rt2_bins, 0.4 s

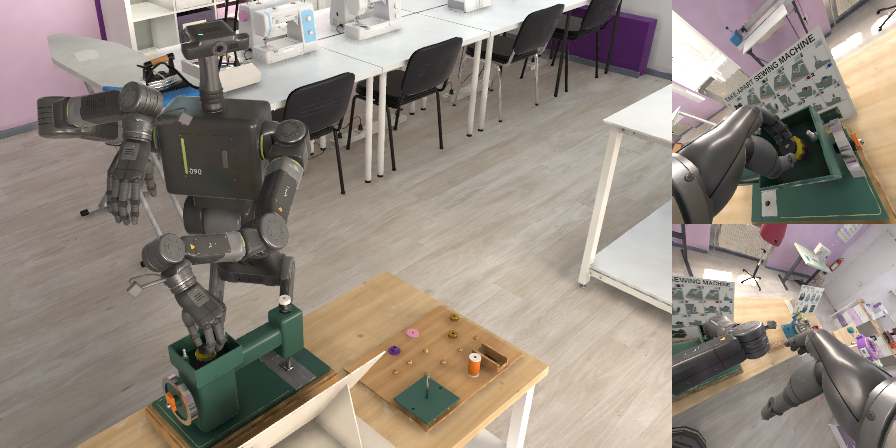R 505 8 536, 0 0 -100, 100 0 0, 96, tips 15 -12 123, 21 106 124, 4 106 125, -13 107 122, -28 104 102. L 627 159 268, 0 1 -100, -43 -90 0, 20, tips 15 -29 124, 24 -65 126, 6 -64 125, -10 -40 60, -21 -40 55. Base. Camera 1712 638 1280, -84 -15 -52, -17 99 -1

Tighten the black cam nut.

0 128 128 128 128 128 128 0 128 128 128 128 128 128 128 128 128 128 128 128 128 128 128 128 128 128 128 128 98 240 128 129 129 129 127 128 128 128 128 128 127 126 127 127 126 128 128 128
